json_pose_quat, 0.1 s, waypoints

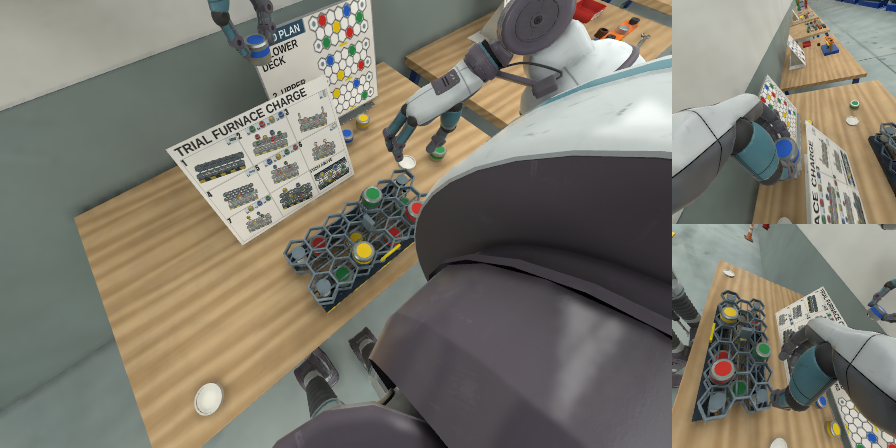R 303 -416 244, 0 -1 -100, 49 87 -1, 56, tips 21 20 153, 34 96 155, 9 96 155. L 650 -247 372, -24 -9 -97, -34 94 0, 42, tips 21 -27 153, 33 -89 154, 8 -88 154. Base. Head -38 64. Camera 112 -37 651, 34 -27 -90, -62 -79 0
{"right": {"position": [0.303, -0.416, 0.244], "rotation": [0.000, -0.255, -0.967, 0.006], "gripper": 0.056, "thumb": [0.021, 0.020, 0.153], "index": [0.034, 0.096, 0.155], "middle": [0.009, 0.096, 0.155]}, "left": {"position": [0.650, -0.247, 0.372], "rotation": [0.127, 0.172, -0.977, 0.023], "gripper": 0.042, "thumb": [0.021, -0.027, 0.153], "index": [0.033, -0.089, 0.154], "middle": [0.008, -0.088, 0.154]}, "base": [0.000, 0.000, 0.000], "head": [-0.667, 1.123]}

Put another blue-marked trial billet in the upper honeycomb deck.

{"right": {"position": [0.301, -0.416, 0.244], "rotation": [-0.001, -0.259, -0.966, 0.002], "gripper": 0.057, "thumb": [0.021, 0.019, 0.153]}, "left": {"position": [0.647, -0.247, 0.375], "rotation": [0.124, 0.176, -0.976, 0.025], "gripper": 0.027, "thumb": [0.023, -0.052, 0.147], "index": [0.033, -0.076, 0.152], "middle": [0.008, -0.076, 0.150]}, "base": [-0.079, -0.021, 0.000], "head": [-0.662, 1.121]}
